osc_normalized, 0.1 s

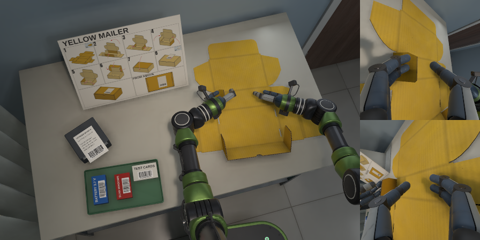R 671 -88 840, 60 54 -59, 7 -77 -63, 39, tips 0 -29 145, 12 28 147, -12 28 147. L 677 62 881, 60 -53 -59, -6 -77 63, 40, tips 0 29 145, 12 -27 146, -12 -29 147. Base. Camera 158 316 2144, 33 -6 -94, -14 -99 1

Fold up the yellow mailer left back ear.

[0.000, 0.000, 0.000, 0.000, 0.000, 0.000, 0.13, 0.000, 0.000, 0.000, 0.000, 0.000, 0.000, 0.000, 0.000, 0.000, -0.002, -0.031, -0.048, 0.000, 0.000, 0.000, 0.37, 0.000, 0.000, 0.000, 0.000, 0.000, 0.000, 0.000, 0.011, -0.008, 0.000, 0.000, 0.000]
